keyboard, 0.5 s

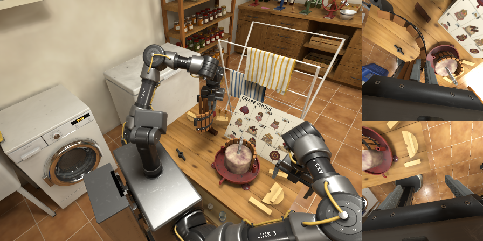R 364 724 401, 0 100 0, 70 0 -71, 110. L 120 697 842, 0 100 0, 94 0 -33, 11. Base. Camera 1825, -4 68 73, 100 6 0

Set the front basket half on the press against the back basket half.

L> d22 r43 s79 e45 x11
